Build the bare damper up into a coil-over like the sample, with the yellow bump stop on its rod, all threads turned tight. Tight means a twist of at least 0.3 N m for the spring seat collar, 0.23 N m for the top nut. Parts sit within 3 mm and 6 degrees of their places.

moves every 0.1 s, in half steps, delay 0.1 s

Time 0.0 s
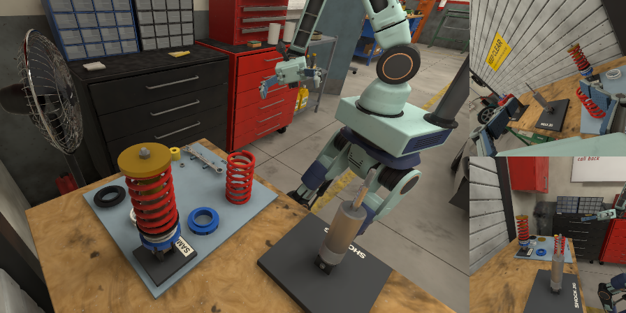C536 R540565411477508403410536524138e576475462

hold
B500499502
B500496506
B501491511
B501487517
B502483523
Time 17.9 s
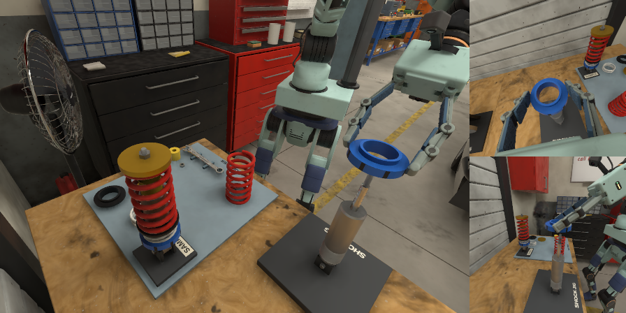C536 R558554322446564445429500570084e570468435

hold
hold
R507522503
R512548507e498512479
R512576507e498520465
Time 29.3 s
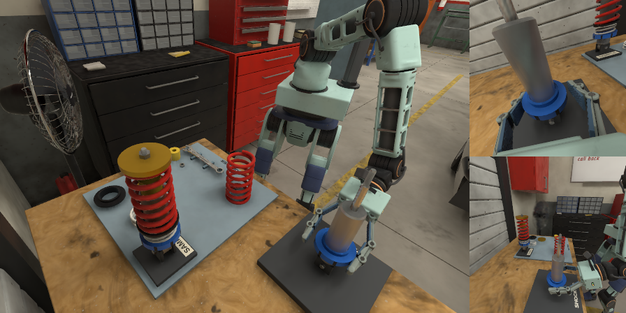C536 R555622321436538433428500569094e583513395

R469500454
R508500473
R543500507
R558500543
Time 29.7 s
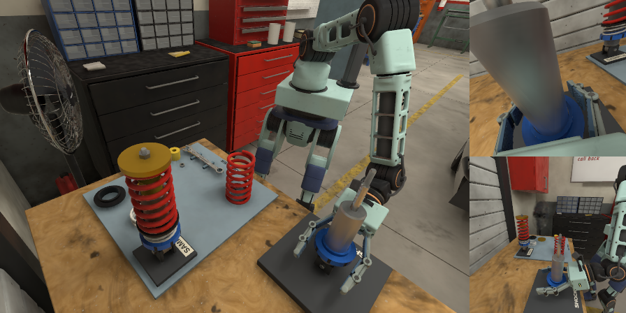C536 R552622314435537434429499570094e581516393

R566500559
R561500558e529490507
R527500547
R490500528
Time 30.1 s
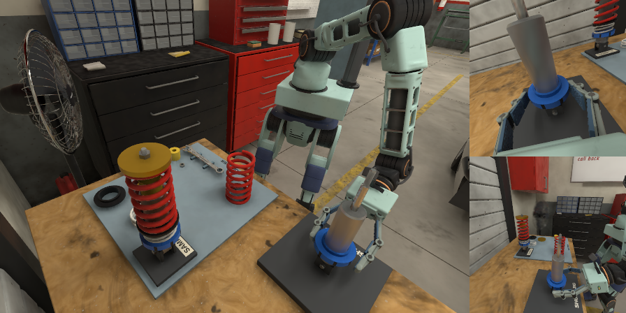C536 R563622326436537433428500569093e586513395

R457500493
R442502457
R428500443
R435500443
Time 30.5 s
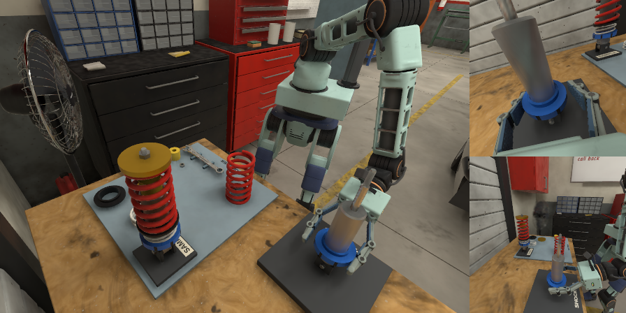C536 R555622321436538433428500569094e583513394

R469500454
R507500471
R543500507
R556500544e523492506
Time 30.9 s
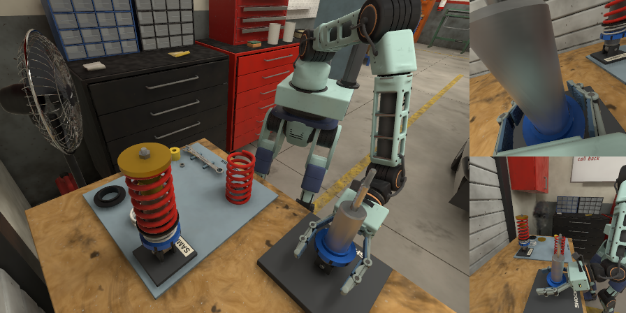C536 R551623313435538434429500570093e580516393

R566500559e527488508
R560500561
R530500548
R491500530
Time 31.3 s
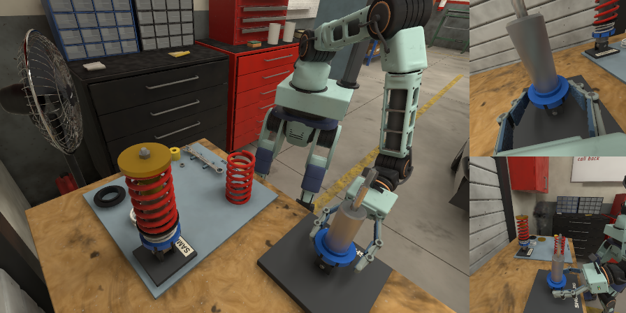C536 R562623325436537433428500569093e586514395

R456500491
R440500458
R430500443
R431500440
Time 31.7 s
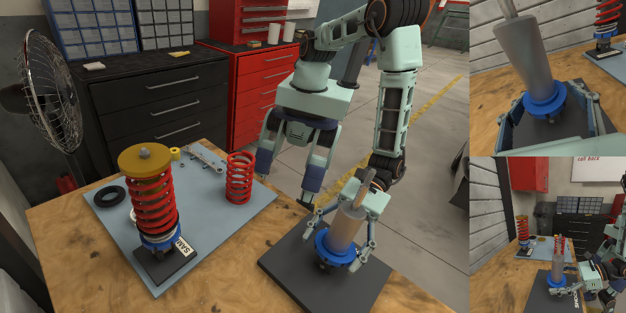C536 R555623321436538433427500569094e584513395

R464500450
R505500468
R541502506e514504500
R556500544e522494504
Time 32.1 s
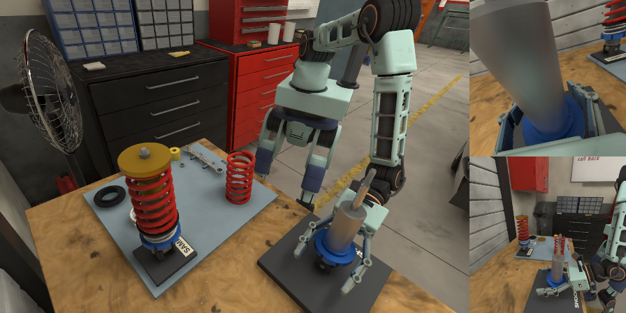C536 R551623313435537434428500570093e580516393

R568500561
R563500561
R530500552
R494498533
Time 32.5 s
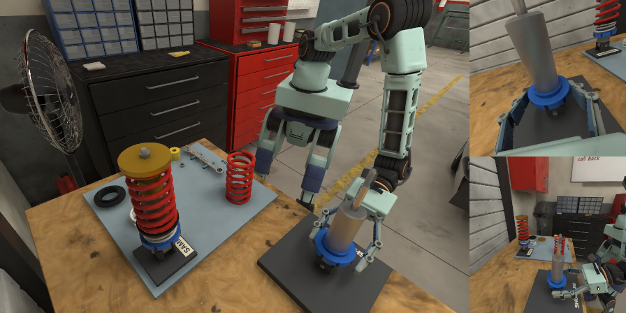C536 R562623326436537433428500569093e587513395

R458500495
R445502462
R452500468
R471500486
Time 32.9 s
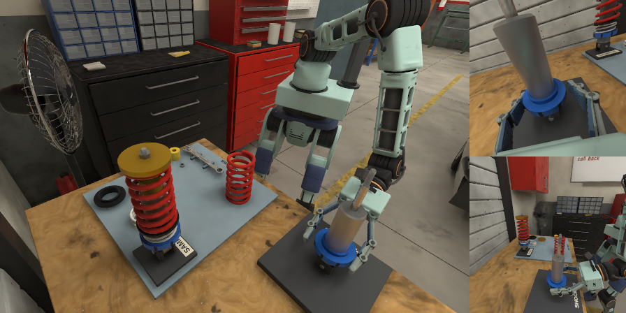C536 R556623323437538432427500568094e584513395

hold
hold
R502496506509504492460
R514492507514504485460
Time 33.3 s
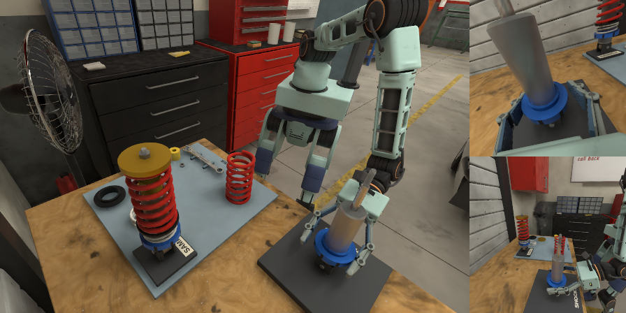C536 R555623321436539433428500569094e583513394

R513492508509512489460
R505496511504524495460
R502496511501530497490
R501496509499534498490
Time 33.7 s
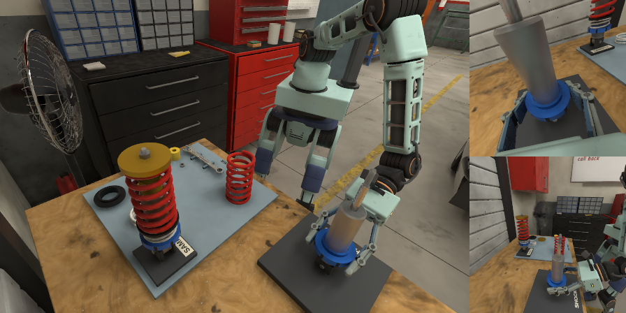C536 R558622322431547444437499577084e583511396

R499496506499534498490
R499498506499528498500
R498498504496518498500
hold
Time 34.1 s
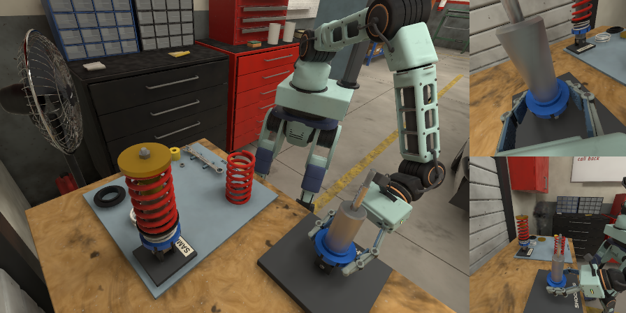C536 R558622323424547456450499586084e585515394

hold
hold
hold
R498498501499504498516
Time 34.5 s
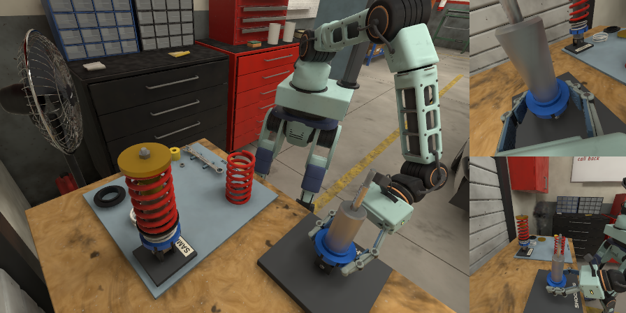C536 R558622323423547457451499587083e585515394

hold
hold
hold
R512496507
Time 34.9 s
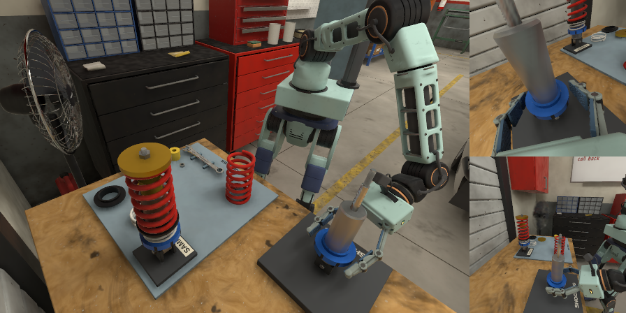C536 R557622323423547458452500588100e585515394

R528488517e508490504
R548476528e517480510
R561466541e526470516
R555452552e521454524
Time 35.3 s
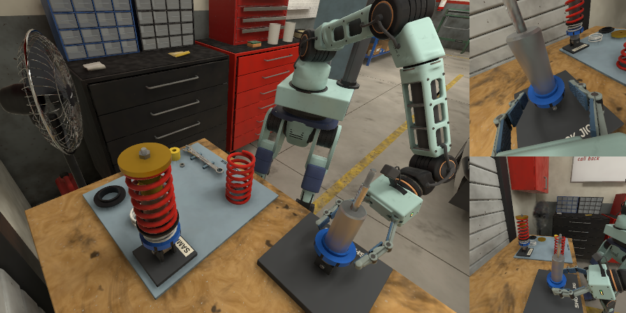C536 R567617329423547458452500588100e588511396

R533438562e506436534
R501428567502502499500
R474426566503502498500
R460424563503502498500
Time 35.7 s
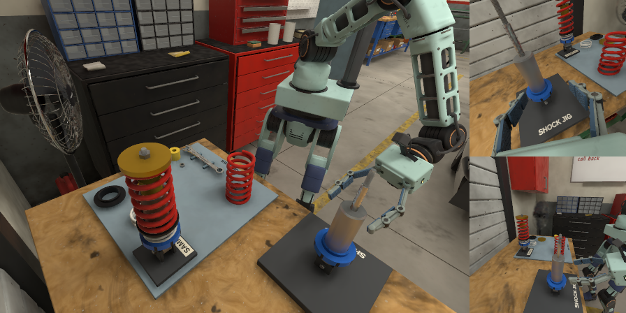C536 R569602342424549458452500587100e587495405

R455424562
R450424562501504497500
R448430562502504496500
R435438558503504498500
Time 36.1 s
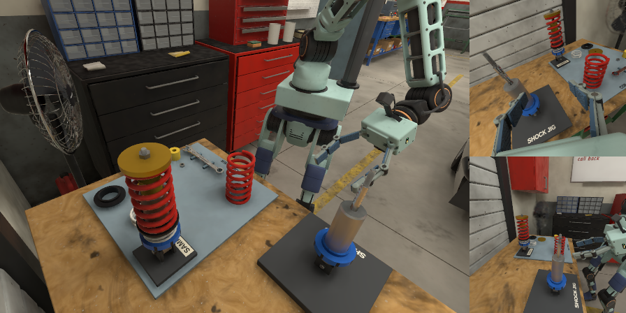C536 R561588354424550458452501588100e582481417

R424450551502504496500
R410466542504504495500
R400484531504504495500
R397504519504504495500
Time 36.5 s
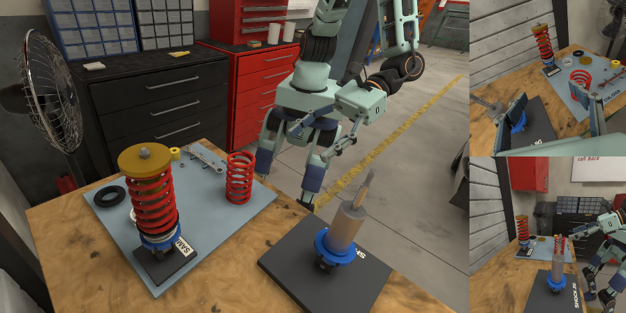C536 R543578365425554461454500589100e574468434

R397520509504502495500
R401532499504502495500
R403540493502502496500
R405544487502502496500e449524467
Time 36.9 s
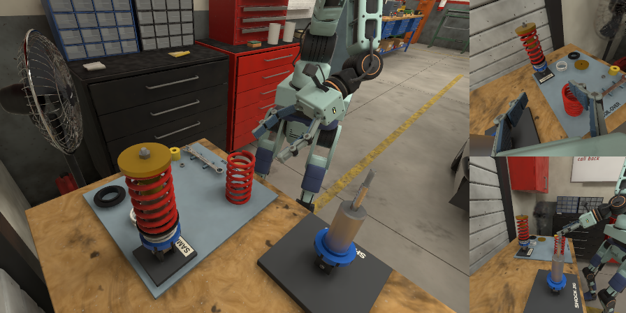C536 R518585366427558464456500590100e564468436

R406548486501502494500
R405550487501502494500
R408548485502500496500
R408546485502500496500
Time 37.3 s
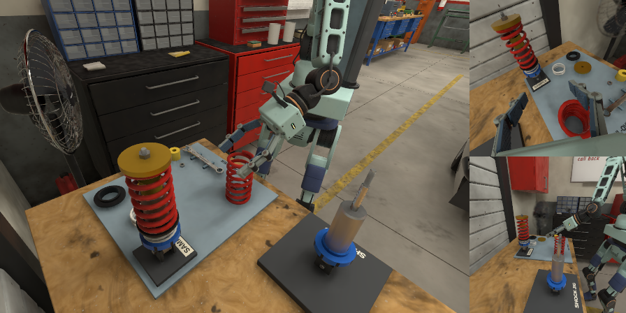C536 R498595363429562466457500590100e553474429

R405548484501502494500
R408546485501502494500
R405548484502502496500
R405548484502500496500
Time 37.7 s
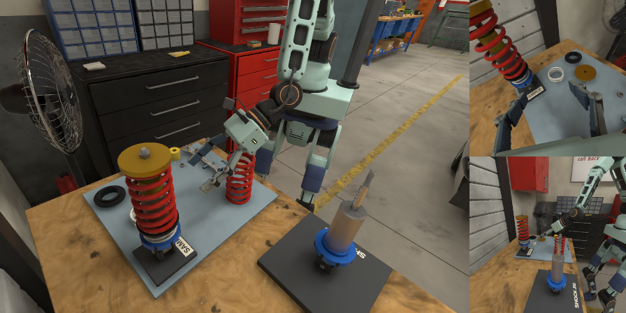C536 R477606360431565469459500591100e541483423

R405548484501500494500
R411544486499502496500
R415544485501502497500
R431536487501500497500
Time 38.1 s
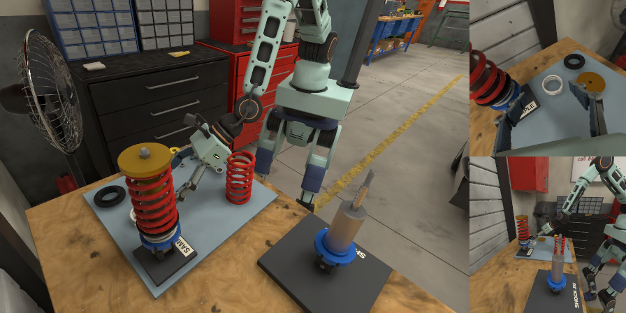C536 R460615358433568471460500592100e533491420

R451524492501500497500
R474512493
R491506497
hold
